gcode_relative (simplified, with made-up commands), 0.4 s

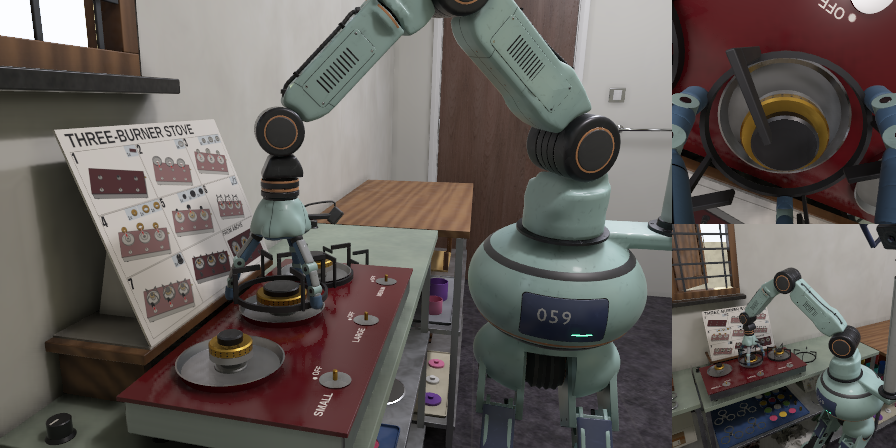R 263 -462 113, 0 0 -100, 100 -1 0, 142, tips 0 -78 147, 70 41 146, -71 42 146. Base. Camera 1031 -174 408, -94 -24 -23, -25 97 0

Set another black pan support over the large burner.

G91 G1 X0.6 Y-0.4 Z-10.2 A0.0 B0.0 C0.0 S130.2
M100 (middle) 0.9 1.3 -0.1
